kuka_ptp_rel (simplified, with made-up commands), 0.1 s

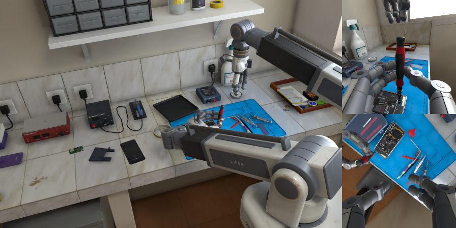R joints -23 102 190 0 -102 68, 600 63 232, 0 -1 -100, 71 -71 0, 34, tips 0 -26 145, 12 25 147, -12 25 147. L joints 27 69 94 81 -92 -30, 566 165 134, 37 -92 -13, -93 -35 -14, 10, tips 0 16 145, 12 -12 145, -12 -10 147. Torso joints 663. Camera -360 583 896, 79 -19 -59, -28 -96 -7

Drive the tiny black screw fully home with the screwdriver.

R: PTP_REL {A1 -2.08, A2 -0.33, A3 4.9, A4 0.01, A5 0.33, A6 2.08}
R: GRIP(34.2)
L: PTP_REL {A1 0.64, A2 -1.02, A3 -3.0, A4 2.07, A5 0.86, A6 1.11}
L: GRIP(0.0)
